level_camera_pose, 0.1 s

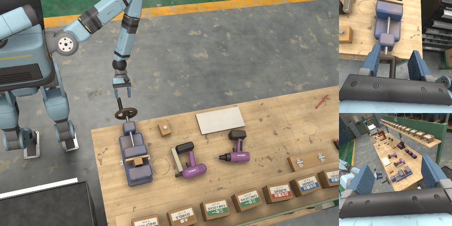R -568 1041 551, 99 7 -13, -14 11 -98, 94. L -1 1633 848, 17 56 -81, -98 0 -21, 56. Camera 1891, 14 90 42, 99 -16 0
R358760388599507487486511402094 L500908462517556419402500479056

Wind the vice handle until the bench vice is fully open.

L496918470519560422403500477056
